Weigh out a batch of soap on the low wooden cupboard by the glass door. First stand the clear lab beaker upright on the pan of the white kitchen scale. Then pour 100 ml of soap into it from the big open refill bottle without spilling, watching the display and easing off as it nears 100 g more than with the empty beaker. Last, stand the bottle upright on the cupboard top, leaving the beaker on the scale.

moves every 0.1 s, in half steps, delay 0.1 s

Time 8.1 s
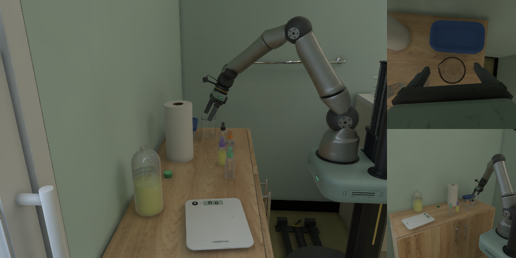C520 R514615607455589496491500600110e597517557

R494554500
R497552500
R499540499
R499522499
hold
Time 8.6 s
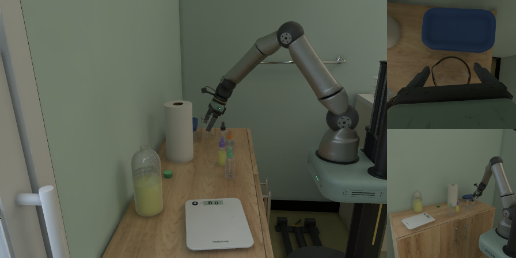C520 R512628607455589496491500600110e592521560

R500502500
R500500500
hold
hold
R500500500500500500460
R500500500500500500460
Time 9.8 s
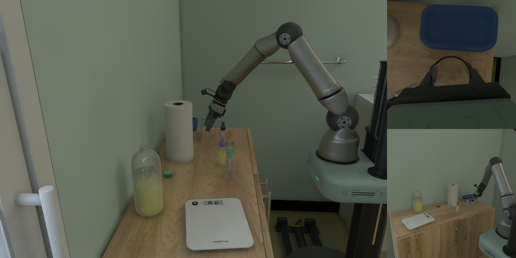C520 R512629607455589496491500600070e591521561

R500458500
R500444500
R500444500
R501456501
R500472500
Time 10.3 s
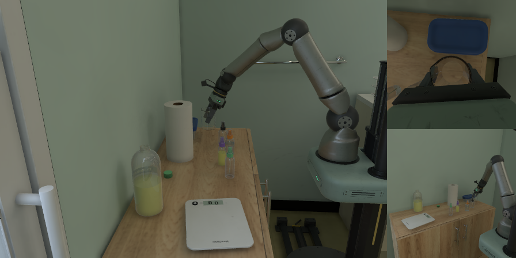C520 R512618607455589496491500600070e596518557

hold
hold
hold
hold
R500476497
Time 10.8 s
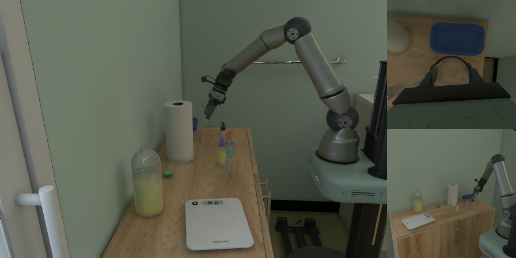C520 R512614607455589496491500600070e597517557

R500450489
R500432467500496500500
R499428445500490500500
R500434426500488500500
R501448414500486500500
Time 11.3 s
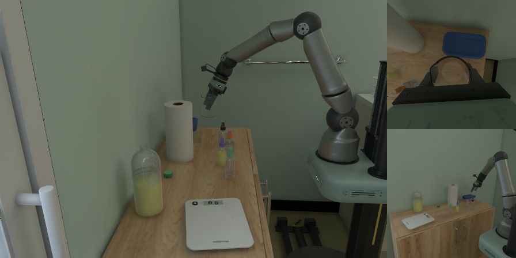C520 R512599598455589494486500599070e604513552

R501462405500486500500
R502472401499486499500
R502480398499486499500
R500484397500486500500
R502488395500486500500
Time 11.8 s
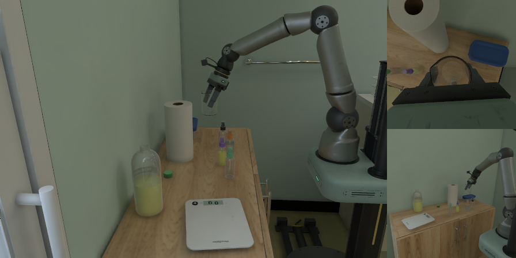C520 R513590571457589488473500596070e615508545

R500494397500486500500
R500498397499486501500
R502500395499486501500
R500502397499486499500
R500506397499486499500
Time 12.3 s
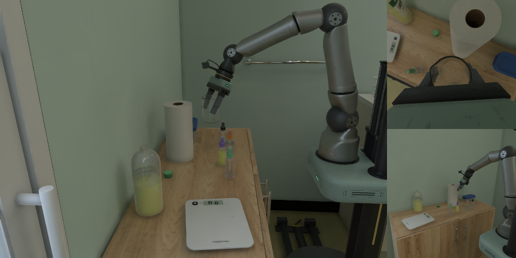C520 R513589541458589482460500592070e621506541

R500508397500486500500
R502510398500486500500
R502512398500486500500
R500512397500488500500
R499514398500488500500
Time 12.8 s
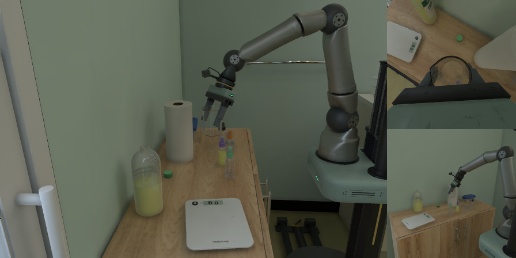C520 R513592512461589477448500586070e620507535

R500516397499486501500
R500518400499486501500
R500518400500488500500
R500520400500488500500
R500520400500488500500
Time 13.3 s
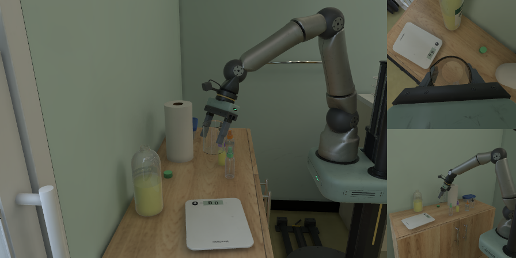C520 R512597484464589472438500579070e613510527

R499522401500488500500
R500526400499486501500
R502526401499486501500
R501526402500488500500
R500530400499488499500
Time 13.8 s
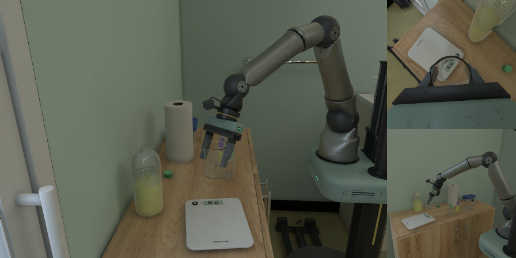C520 R512604456468589468429500570070e605516515

R501532402497486500500
R499534407499486501500
R500534415500488500500
R502532436500492500500
R500524462499496501500
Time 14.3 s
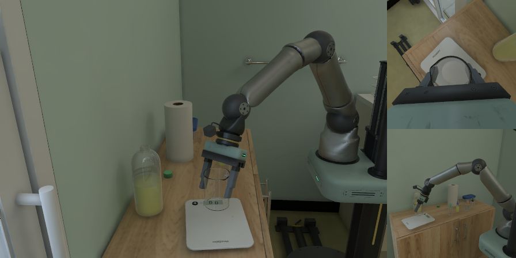C520 R512613430473589464421500561070e597527501

R501512482
hold
hold
hold
hold
hold
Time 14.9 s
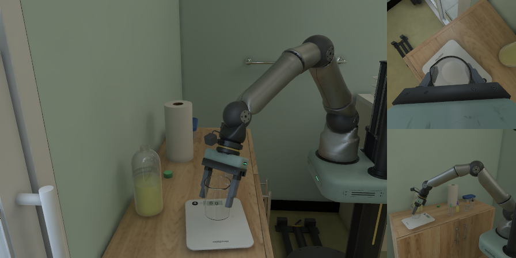C520 R512616426472589463420500561070e595530498

hold
R497516500
R497532500
R497536500
R500528500
R500522500
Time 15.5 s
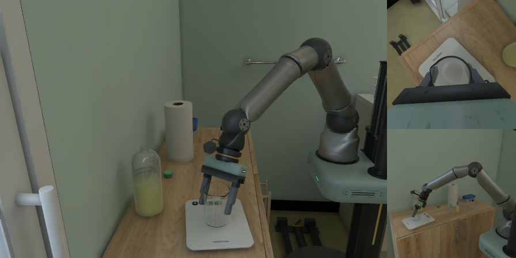C520 R512621426472589464420500561070e593531497

R500516500
R500508500
hold
hold
R501504499500500500540
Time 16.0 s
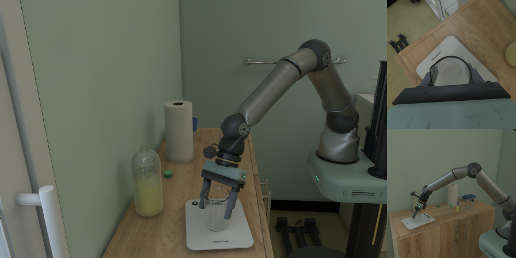C520 R511625426472589464420500561070e593533496

hold
hold
hold
R502488504
R506466511
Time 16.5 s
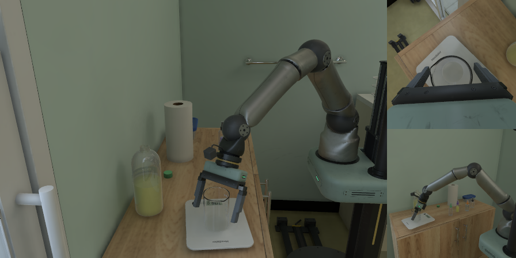C520 R512625426472589464420500561110e592533496

R514442521
R518424530
R520414537
R519414545499500501500
R516418550494500503500
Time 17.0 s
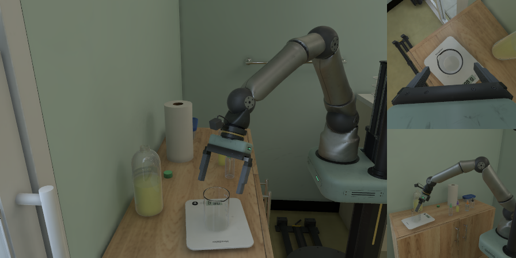C520 R516606434472589463420500561110e600523503

R514424559492500506500
R504434569488500510500
R490450578483500512500
R472472583481502515500
R458496578475502518500
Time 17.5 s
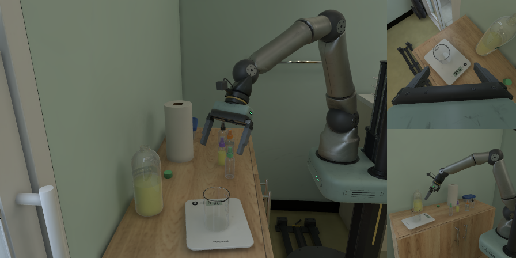C520 R517589451465582455421500561110e611512521

R443514570474500519500
R427526561474500519500
R421532544472502521500
R416536534474502522500
R412538525475502521500
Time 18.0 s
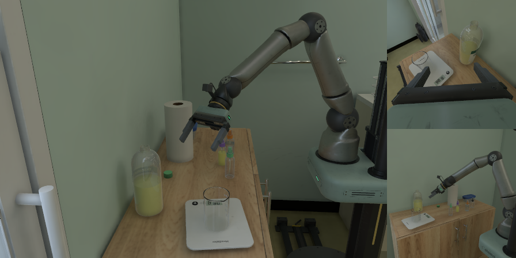C520 R499594469450558436422500562110e602513536

R411544508477502519500
R421552494479502516500
R434560485484500515500e422566493
R453558481488500510500
R472548480493500507500
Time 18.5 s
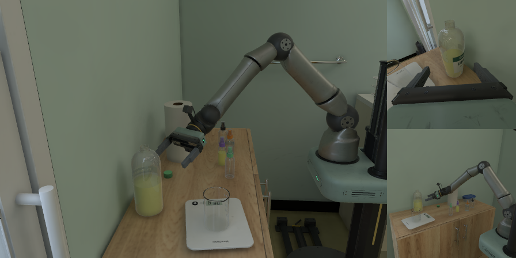C520 R477609470442538428422500563110e578530543

R487530488
R497512494499500501500
hold
hold
hold
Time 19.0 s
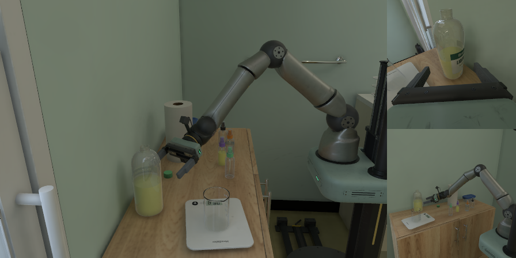C520 R475614468441534427422500563110e572536541

hold
R488506486
R478512471
R467520456
R458522448
R457526449
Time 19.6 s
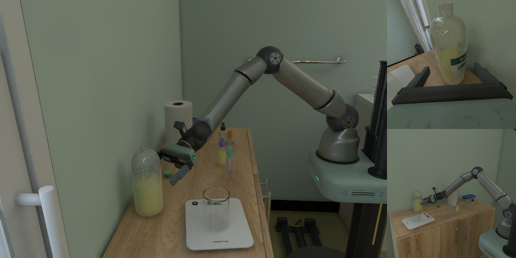C520 R469617460441534427422500563110e568541538

R466520457
R475514468
R482510478
R491504489
hold
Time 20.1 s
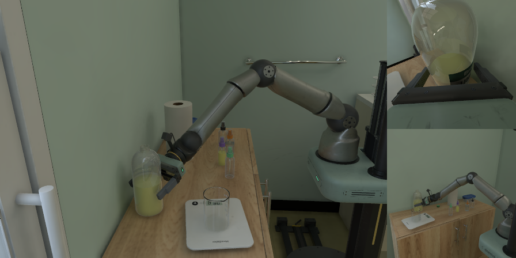C520 R461622451441534427422500563110e561551532

hold
hold
hold
R500500500500500500463
hold
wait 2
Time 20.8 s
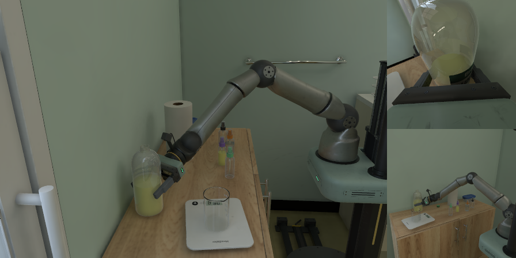C520 R461622451441534427422500563080e561552531

R500492500
R500478500
R500454500
R500436500
R500436500
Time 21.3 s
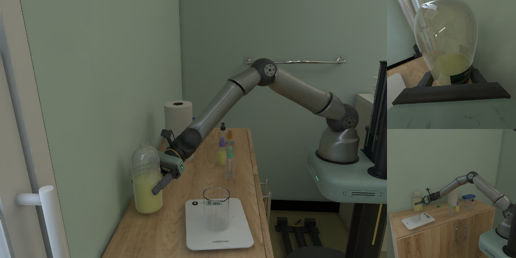C520 R461619451441535427422500563076e563550532

R500452500
R499470501
hold
R501494501
hold
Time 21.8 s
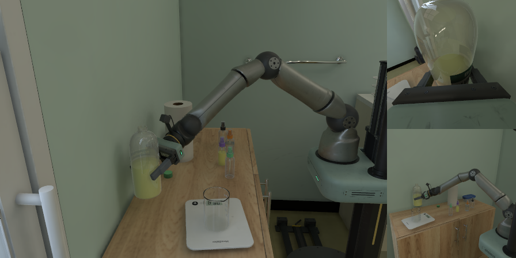C520 R461607451441535427422500563076e566545533

hold
hold
R511478494497500497500
R525458485493500493500
R547440473487500485500
R562436462481500479500
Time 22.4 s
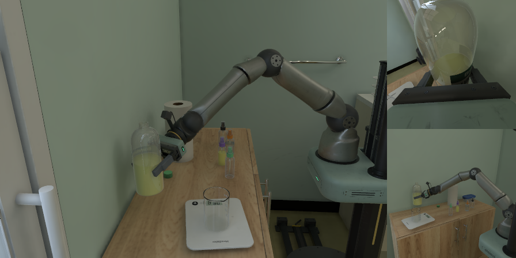C520 R464603449442534426422504563076e568542533

R573438456479500478500
R577446452479498475500
R582454447478498474500
R584462447476498473500
R587472447476498473500
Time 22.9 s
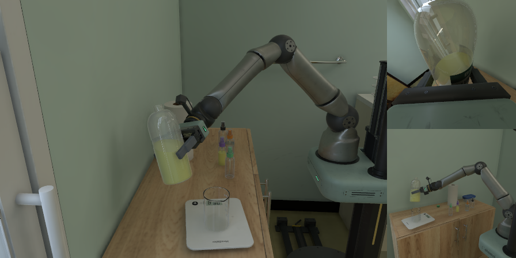C520 R484588437450531420426533559076e578530533

R587482447476498473500
R587492444476498473500
R584498447478500474500
R584508447478498474500
R584516447476498473500
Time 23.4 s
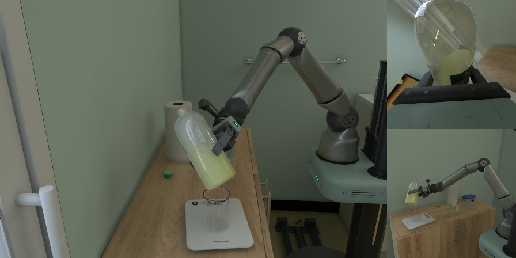C520 R508584422458524413439564547077e585524531

R580530452476498473500
R579538453478498474500
R573548456478498474500
R568554459479498475500
R550556470482500478500
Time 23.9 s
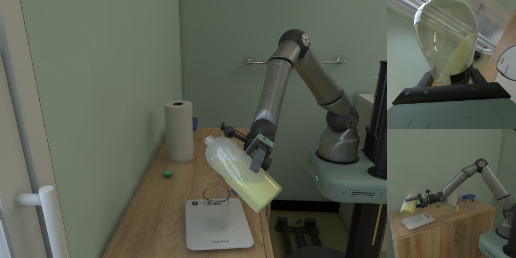C520 R530593408465514408458586529077e584527523

R536552479485500481500
R521544489490498488500
R508530497493498493500
R501514499
R500502500499500499500
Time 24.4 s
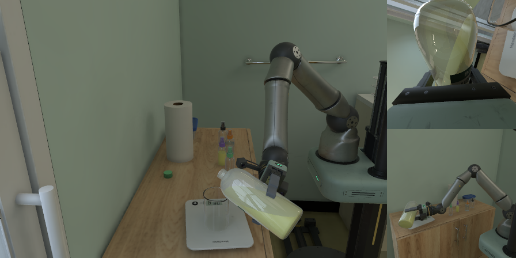C520 R538607402467508406471594518077e576536517

hold
hold
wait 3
R501496501
hold
hold
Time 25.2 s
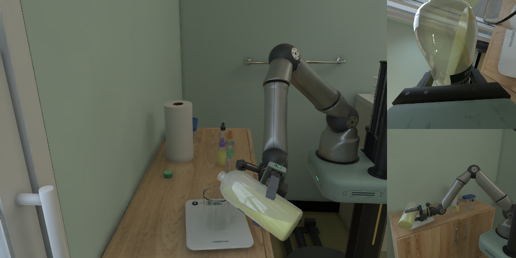C520 R538607402467508406472594517077e576537517

hold
R501490499493500490500
R503480497485500484500
R501478499484500482500
R503480500485500484500
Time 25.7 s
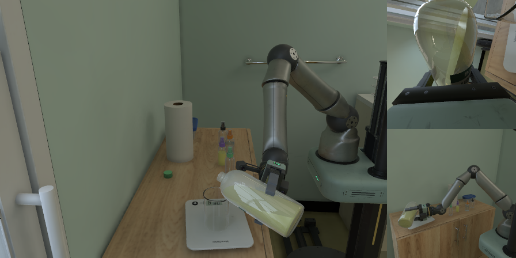C520 R539605402467504406480597511077e575537518

R503484500487500485500
R501484499488500486500
R500486500491500489500
R500488500494500495500
R500494500497500497500
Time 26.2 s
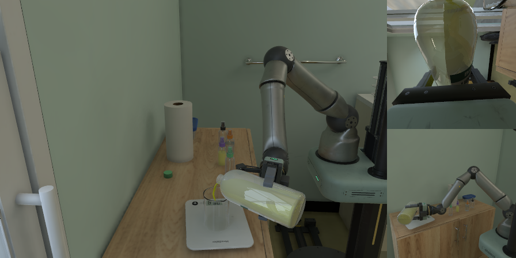C520 R539601402467498406492600501077e572539521

hold
hold
hold
hold
hold
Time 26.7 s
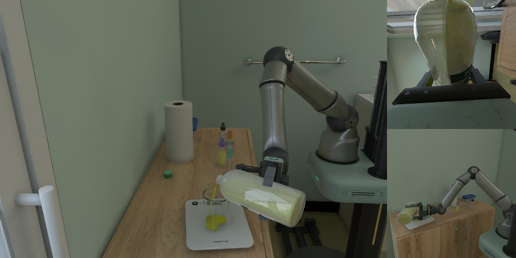C520 R539601402467497406494600499077e572539521

R501496501
R501494501499500499500
hold
hold
hold
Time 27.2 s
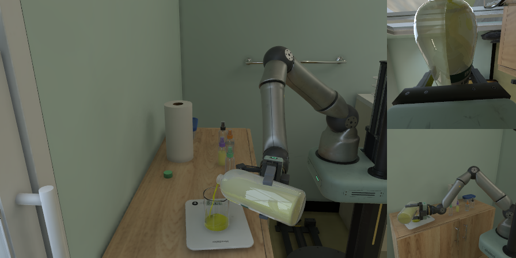C520 R539600402467497406495600499077e572539521

R500498500
hold
hold
R500498500499500499500
R500496500
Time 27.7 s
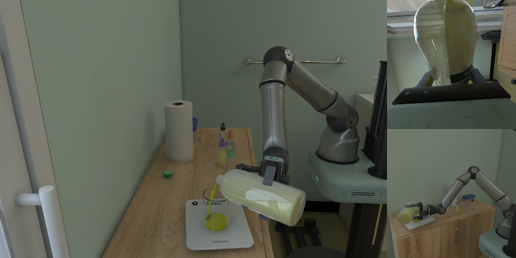C520 R539600402467497406495600499077e572539521

hold
hold
hold
hold
hold
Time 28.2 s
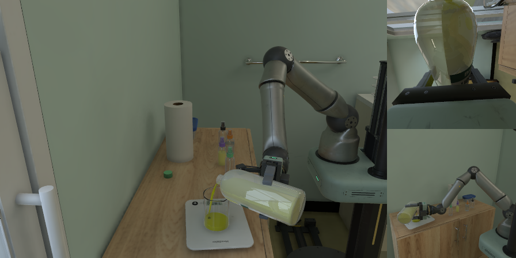C520 R539600402467497406496600498077e572539521

hold
hold
R500498500499500499500
R500496500
hold
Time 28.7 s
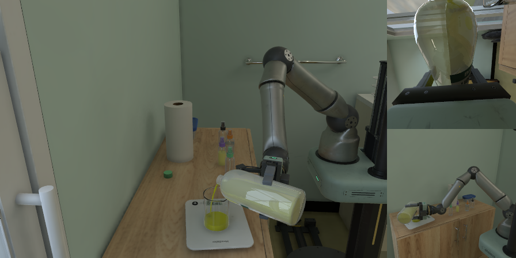C520 R539600402467497406496600498077e572540521

hold
hold
hold
hold
hold
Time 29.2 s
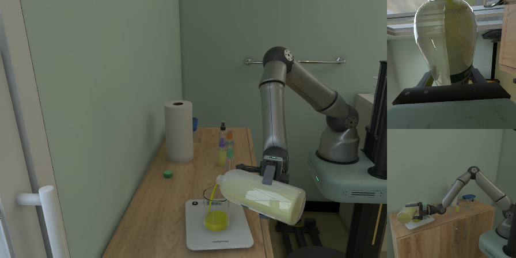C520 R539600402467497406496600498077e572540522

hold
R501500501500500503500
hold
hold
R500498500
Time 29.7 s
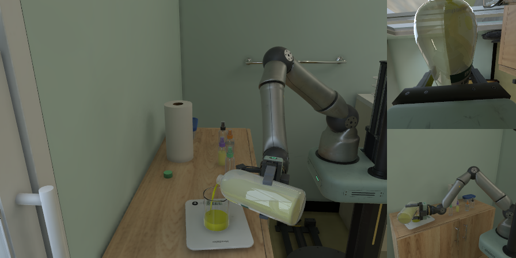C520 R539600402467496406495600498077e572540521

hold
hold
hold
hold
hold
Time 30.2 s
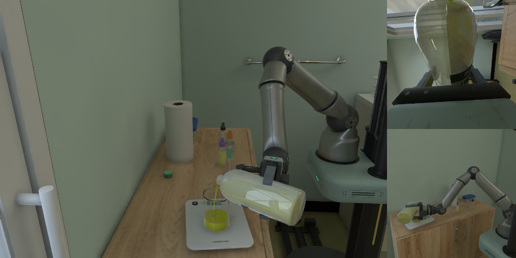C520 R539600402467496406495600498077e572540521

R500498500501500501500
R500500500
hold
hold
hold
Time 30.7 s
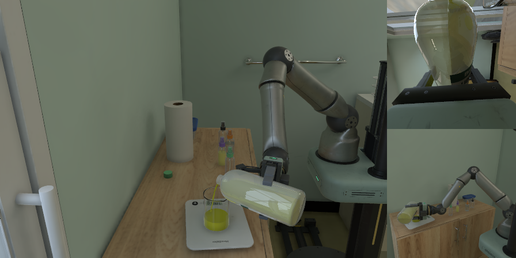C520 R539600402467497406495600498077e572540521

hold
hold
hold
hold
hold
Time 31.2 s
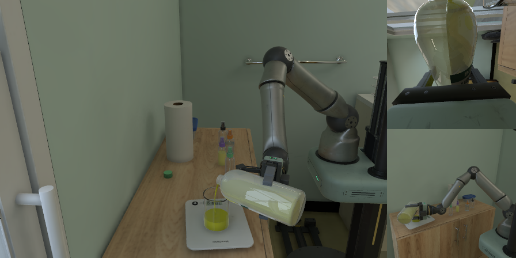C520 R539600402467497406495600498077e572540521

hold
hold
hold
hold
hold
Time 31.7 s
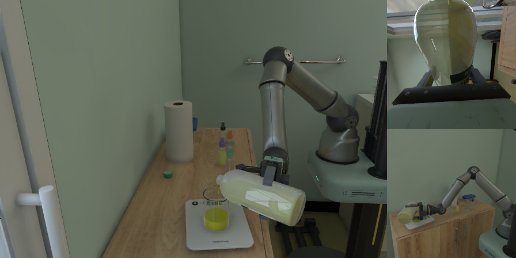C520 R539600402467497406495600498077e572540521

hold
hold
hold
hold
hold
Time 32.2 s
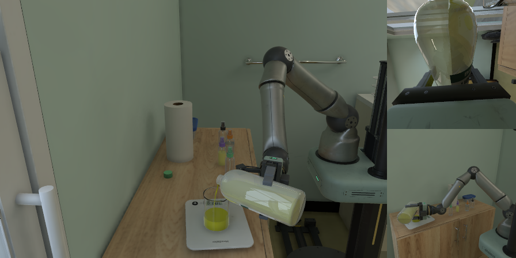C520 R539600402467497406495600498077e572540521

hold
hold
hold
hold
hold
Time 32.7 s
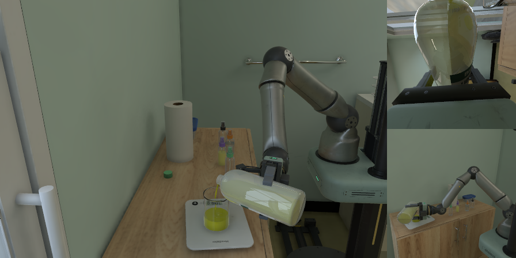C520 R539600402467497406495600498077e572540521

hold
hold
hold
hold
R500500500503500503500
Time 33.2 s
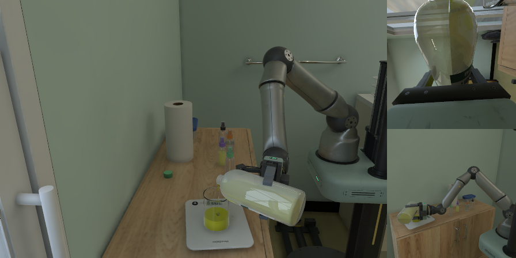C520 R539600402467497406495600498077e572540521

R500510500510500512500
R500518500516500521500
R500518500515500519500
R501512501510500515500
hold
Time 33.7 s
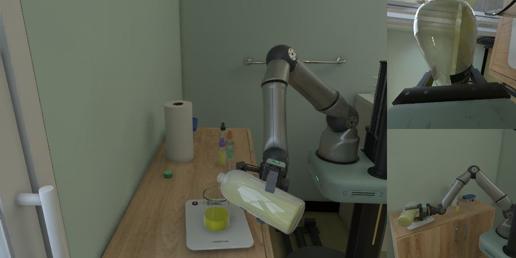C520 R539604402467503406482598509077e574538519

R500500500
hold
hold
hold
hold
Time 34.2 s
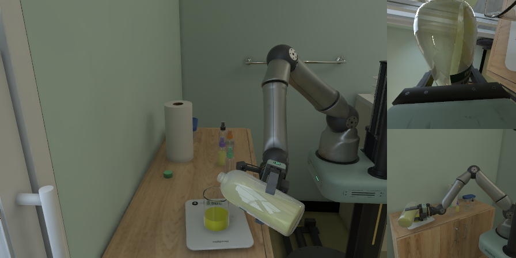C520 R539605402467504406480597511077e574538518

hold
hold
R499504501505500507500
R496504504512500514500
R488478508515500519500
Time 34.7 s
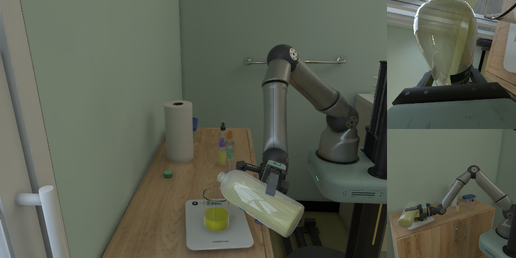C520 R539606402467505406477596514077e574538518

R478448515519500523500
R459432527522502526500
R439430539521502528500
R427440547521502528500
R420450548522502526500
